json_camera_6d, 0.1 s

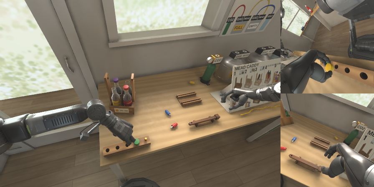R 476 58 645, -33 71 62, -26 -70 67, 36, tips 15 21 124, 24 72 125, 6 72 125, -10 40 66, -21 39 60. L -72 222 578, 9 57 81, -87 -36 35, 22, tips 15 -29 124, 25 -66 125, 6 -65 125, -10 -41 57, -22 -42 51. Base. Head -5 46. Camera 655, 0 -69 -72
{"right": {"position": [0.476, 0.058, 0.645], "rotation": [-0.910, -0.059, -0.411, -0.257, -0.697, 0.669], "gripper": 0.036, "thumb": [0.015, 0.021, 0.124], "index": [0.024, 0.072, 0.125], "middle": [0.006, 0.072, 0.125], "ring": [-0.010, 0.040, 0.066], "little": [-0.021, 0.039, 0.060]}, "left": {"position": [-0.072, 0.222, 0.578], "rotation": [-0.489, 0.737, -0.466, -0.868, -0.357, 0.346], "gripper": 0.022, "thumb": [0.015, -0.029, 0.124], "index": [0.025, -0.066, 0.125], "middle": [0.006, -0.065, 0.125], "ring": [-0.010, -0.041, 0.057], "little": [-0.022, -0.042, 0.051]}, "base": [0.000, 0.000, 0.000], "head": [-0.089, 0.802]}

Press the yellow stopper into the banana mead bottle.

{"right": {"position": [0.476, 0.058, 0.645], "rotation": [-0.910, -0.059, -0.411, -0.257, -0.697, 0.669], "gripper": 0.036, "thumb": [0.015, 0.021, 0.124], "index": [0.024, 0.072, 0.125], "middle": [0.006, 0.072, 0.125], "ring": [-0.010, 0.040, 0.066], "little": [-0.021, 0.039, 0.059]}, "left": {"position": [-0.083, 0.167, 0.575], "rotation": [-0.376, 0.777, -0.505, -0.924, -0.275, 0.266], "gripper": 0.007, "thumb": [0.016, -0.044, 0.119], "index": [0.023, -0.058, 0.123], "middle": [0.006, -0.055, 0.122], "ring": [-0.011, -0.042, 0.056], "little": [-0.021, -0.042, 0.050]}, "base": [0.000, 0.000, 0.000], "head": [-0.089, 0.801]}
